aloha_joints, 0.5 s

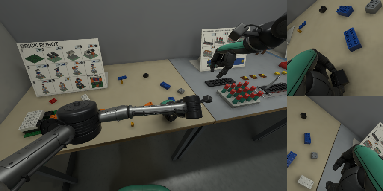R joints 95 79 -74 117 77 -73 33, 488 -307 242, 0 -1 -100, 100 10 0, 15, tips 15 25 125, 15 68 125, 6 44 75, -10 40 67, -22 39 60. L joints 69 -6 -88 83 29 -102 106, 436 -142 19, -1 -1 -100, -93 -38 1, 14, tips 15 -27 124, 15 -67 125, 7 -43 70, -10 -41 61, -21 -40 56. Torso joints 277. Base. Head -2 40. Camera 124 -4 484, 71 -3 -71, -4 -100 0
[1.205, -0.102, -1.530, 1.441, 0.501, -1.785, 1.846, 0.14, 0.015, -0.027, 0.124, 0.015, -0.067, 0.125, 0.007, -0.043, 0.070, -0.010, -0.041, 0.061, -0.021, -0.040, 0.056, 1.653, 1.387, -1.287, 2.035, 1.346, -1.271, 0.573, 0.16, 0.015, 0.025, 0.125, 0.015, 0.068, 0.125, 0.006, 0.044, 0.075, -0.010, 0.040, 0.067, -0.022, 0.039, 0.060, 0.277, 0.000, 0.000, 0.000, -0.037, 0.694]

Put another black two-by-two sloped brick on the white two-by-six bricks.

[1.285, 0.180, -1.517, 1.759, 0.598, -1.815, 1.842, 0.00, 0.018, -0.051, 0.117, 0.019, -0.043, 0.117, 0.007, -0.043, 0.065, -0.010, -0.042, 0.057, -0.021, -0.041, 0.052, 1.652, 1.388, -1.288, 2.035, 1.346, -1.270, 0.573, 0.16, 0.014, 0.025, 0.125, 0.014, 0.068, 0.125, 0.006, 0.043, 0.074, -0.010, 0.040, 0.067, -0.021, 0.039, 0.060, 0.277, 0.000, 0.000, 0.000, -0.037, 0.694]
